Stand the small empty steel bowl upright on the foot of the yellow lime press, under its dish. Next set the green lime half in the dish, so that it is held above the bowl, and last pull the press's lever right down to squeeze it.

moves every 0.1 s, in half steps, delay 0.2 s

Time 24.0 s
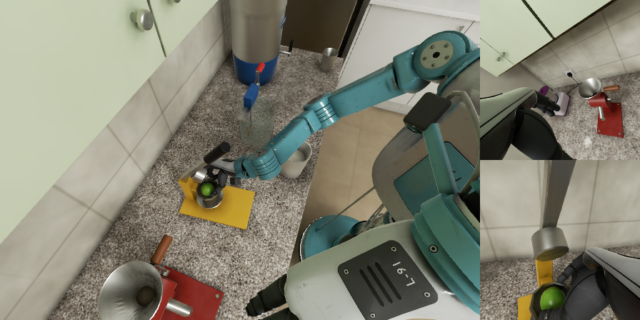C558 R470666331449578462441500580035t515513625i515581626m506544574e560637381 L514567253500600500592500540096t515512623i521394624m504394625e590551225

R524462527503480503500t500484500i500516500
R525464529505470505500
R527466532506466508500i501505500
R525470531506464508500i500501500
R523470529506462508500
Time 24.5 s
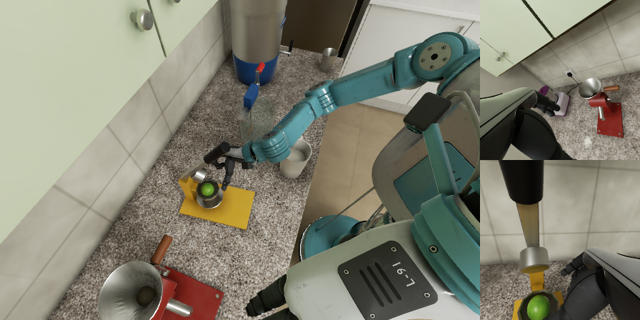C558 R476656337453577457428496570064t515493624i515600625m506544574e564631398 L514567253500600500592500540096t515512623i521394624m504394625e590551225

R520468526506462508500
R517466521504462507500
R516462517504462507500e506422564
R517458515506464508500
R515454512506464508500
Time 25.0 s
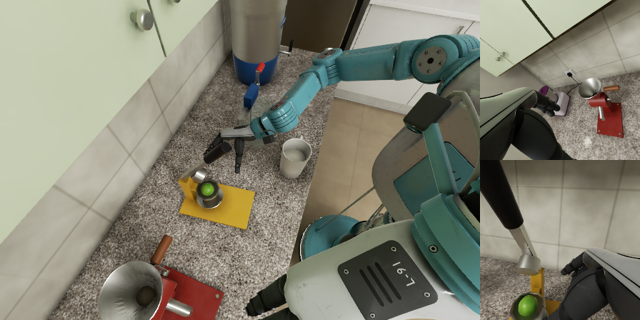C558 R483647343466577446408485537065t515492624i515601625m506544574e568615418 L514567253500600500592500540096t515512623i521394624m504394625e590551225

R512452509506462508500
R511448505505462505500
R510446503505462505500
R506444500506462508500
R504444499506464508500
